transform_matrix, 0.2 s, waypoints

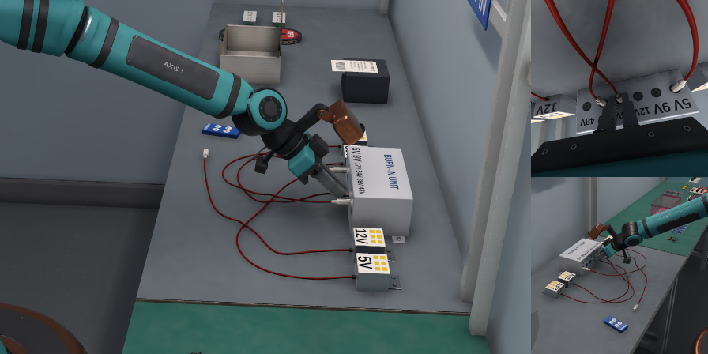R 661 437 851, 65 29 -70, -40 92 0, 11. Camera 1134 -1002 1684, -35 81 -48, 91 42 3
matrix: -0.642 -0.403 0.652 0.661 -0.283 0.915 0.286 0.437 -0.712 -0.001 -0.702 0.851; gripper: 0.011

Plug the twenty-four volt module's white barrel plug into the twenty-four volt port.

matrix: -0.634 -0.402 0.660 0.671 -0.279 0.915 0.290 0.441 -0.721 0.000 -0.693 0.850; gripper: 0.000
